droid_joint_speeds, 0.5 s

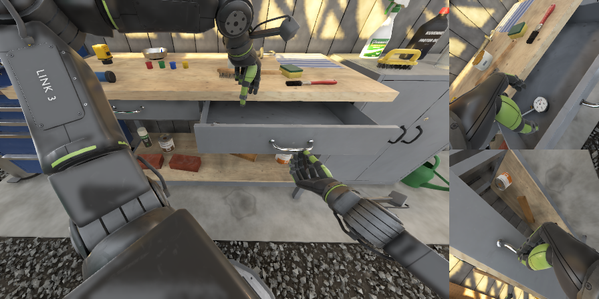R joints 68 26 -80 116 -156 43 48, 481 119 795, 53 80 29, 20 21 -96, 0, tips 13 39 124, 21 46 124, 4 49 125, -13 51 122, -28 53 109. L joints -6 131 24 111 102 -66 60, 441 331 929, 0 -1 -100, -94 -35 0, 78, tips 15 0 124, 24 -93 125, 7 -94 126, -10 -40 66, -22 -40 59. Torso joints 153. Camera 76 59 1126, 50 52 -69, 72 -70 0

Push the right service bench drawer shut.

[0.22, -0.56, -0.12, -0.95, 0.27, -0.36, -0.19, 1.00, -0.002, 0.001, -0.001, 0.001, 0.002, 0.002, 0.000, 0.000, 0.000, 0.000, 0.000, 0.000, 0.000, 0.000, 0.000, 0.07, 0.09, 0.12, -0.14, 0.19, -0.16, -0.12, 0.18, 0.000, 0.000, 0.000, 0.000, 0.000, 0.000, 0.000, 0.000, 0.000, 0.000, 0.000, 0.000, 0.002, 0.002, 0.001, -0.001]
